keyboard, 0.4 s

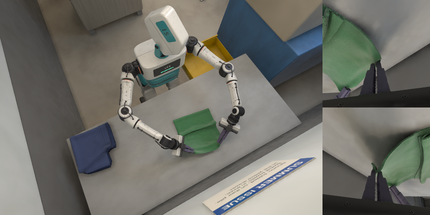R 179 1257 129, 69 71 -14, 19 0 98, 6. L 382 1279 194, -32 71 -63, 89 1 -45, 5. Base. Camera 2154, -2 94 33, 100 2 0

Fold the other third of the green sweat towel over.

R> a1 r34 w4 k3 q2 l1 L> a2 r37 w7 k3 e2 l2 z2
